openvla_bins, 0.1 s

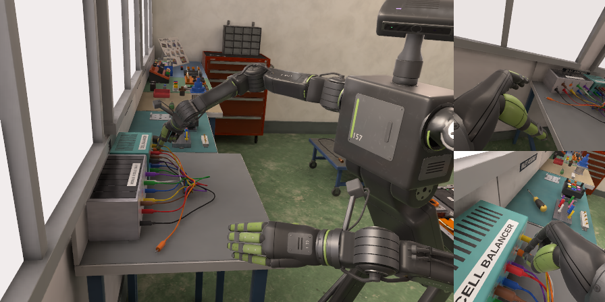R -258 -17 1420, -48 84 26, -15 -37 92, 0, tips 15 42 122, 17 54 124, 7 43 68, -10 42 59, -22 41 53. L 66 163 730, -38 20 91, 92 18 34, 96, tips 15 12 123, 21 -106 124, 4 -106 125, -13 -107 122, -28 -104 102. Base. Camera 602, 6 -93 -36

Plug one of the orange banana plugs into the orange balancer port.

128 128 128 128 128 128 18 128 127 128 127 129 128 128 128 128 128 129 130 128 128 129 128 128 128 128 128 128 255 128 128 128 128 128 128 128 128 128 128 128 128 128 128 128 128 128 128
